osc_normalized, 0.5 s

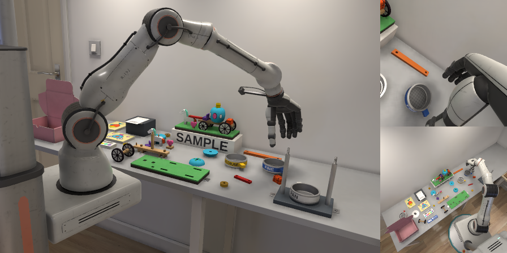R 739 -300 147, 1 -17 -99, 100 6 0, 116, tips 21 -2 177, 30 135 178, 6 135 178, -18 136 173, -39 137 151. Base. Camera -429 -768 532, 75 59 -28, 63 -78 5

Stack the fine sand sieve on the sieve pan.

[0.062, 0.069, -0.450, -0.007, -0.004, -0.016, -0.71, 0.000, 0.000, 0.000, 0.000, 0.000, 0.000, 0.000, 0.000, 0.000, 0.000, 0.000, 0.000, 0.000, 0.000, 0.000, 0.000, 0.000, 0.000]
